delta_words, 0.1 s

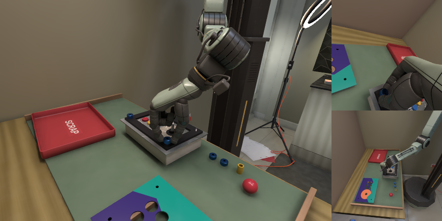R 13 270 428, 0 100 0, -98 0 21, 5, tips 20 40 149, 21 75 150, 8 52 83, -13 49 74. Base. Camera 1166, 1 41 91, 100 -3 0

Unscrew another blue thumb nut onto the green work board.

R right 0 ccw 16 close 5t500511497i501490497m500500496r500501497 B500500500
